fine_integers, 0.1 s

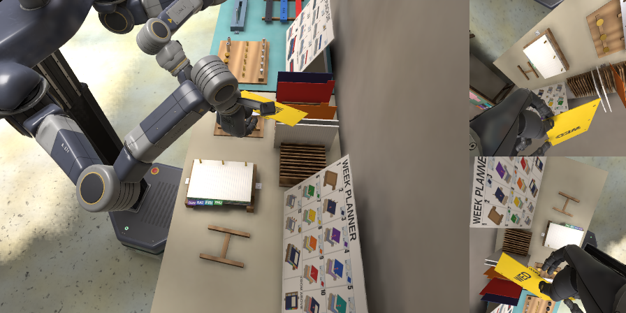R 574 -36 378, 21 83 -51, -12 -50 -86, 19, tips 15 30 125, 24 65 125, 6 64 125, -10 40 66, -21 39 60. L 484 15 361, 96 14 -24, 13 51 85, 0, tips 14 -42 124, 21 -52 125, 7 -52 125, -10 -43 56, -22 -42 51. Base. Camera 694 -528 956, -19 52 -84, 96 28 -5
57357,-3622,37830,-20968,2544,-1547,1924,1485,3025,12471,2360,6453,12545,629,6444,12539,-982,4029,6584,-2104,3939,5967,48413,1519,36115,8391,16974,8451,0,1439,-4176,12381,2104,-5245,12528,727,-5240,12468,-1027,-4316,5612,-2188,-4169,5120,0,0,0

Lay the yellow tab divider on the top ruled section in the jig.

57815,-2156,36960,-20966,2519,-1576,1321,1585,3625,12271,2360,6153,12445,629,6144,12439,-985,4031,6543,-2123,3944,5947,48425,1557,36124,8384,16965,8453,0,1717,-6839,11083,1965,-3762,11857,496,-4139,11896,-1062,-4272,5559,-2117,-4079,5202,3,10,2
